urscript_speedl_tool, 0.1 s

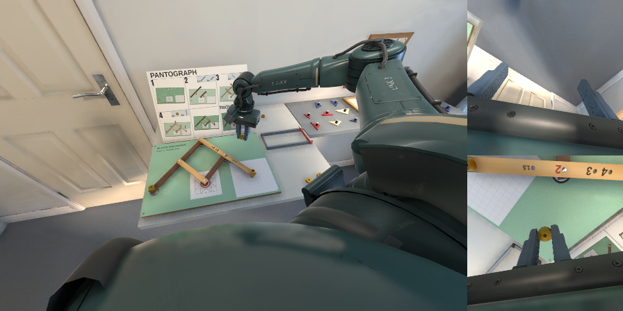R 36 438 488, 1 100 0, -92 1 40, 20. L -531 204 24, 0 100 0, -82 0 -57, 110. Base. Head -35 49. Camera 533, 0 75 66, 100 0 0

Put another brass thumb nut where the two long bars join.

speedl(in_tool([-0.019, 0.295, 0.004, 0.02, 0.02, -1.90]), a=5) # right
rq_move(255) # right
speedl(in_tool([0.000, 0.000, 0.000, 0.00, 0.00, 0.00]), a=5) # left
rq_move(0) # left
set_base([0.000, 0.000, 0.00])
set_head([0.00, 0.00])
